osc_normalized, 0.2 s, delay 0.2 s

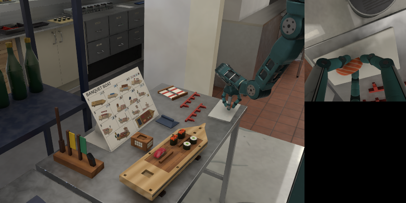R 356 -268 48, 0 -6 -100, 78 63 -3, 27, tips 0 -21 152, 19 11 152, -20 11 152. Base. Camera -26 1218 831, 46 -76 -46, -85 -53 2

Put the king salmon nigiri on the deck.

[0.171, 0.295, 0.073, 0.089, 0.002, 0.318, 0.84, 0.000, 0.000, 0.000, 0.000, 0.000, 0.000, 0.000, 0.000, 0.000, 0.000, 0.000, 0.000]
